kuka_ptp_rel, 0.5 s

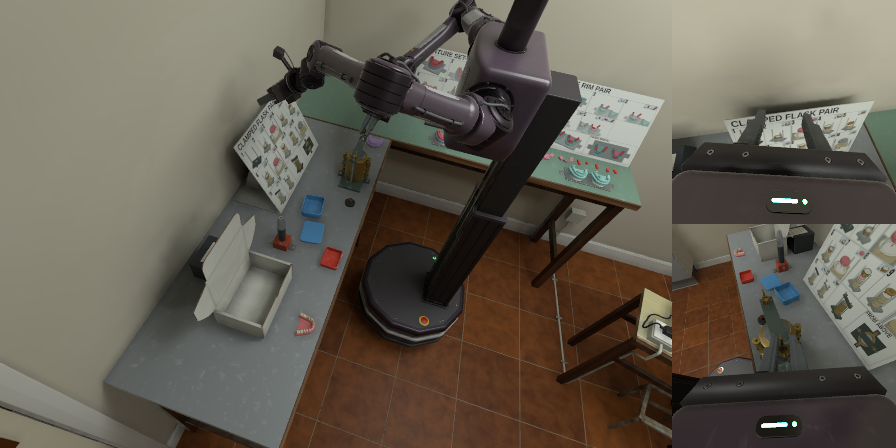R joints 69 74 -108 120 -15 11 -129, 400 -114 185, 23 78 -59, 96 -28 0, 14. L joints 119 33 -124 97 -38 -17 -41, 684 107 387, 75 -17 -64, -22 -97 0, 52. Torso joints 847. Base. Camera 233 1018 1039, 12 -61 -78, -95 -30 8

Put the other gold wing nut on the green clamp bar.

R: PTP_REL {A1 -0.85, A2 -1.79, A3 -0.10, A4 -1.03, A5 0.95, A6 -0.77, A7 0.03}
R: GRIP(0.0)
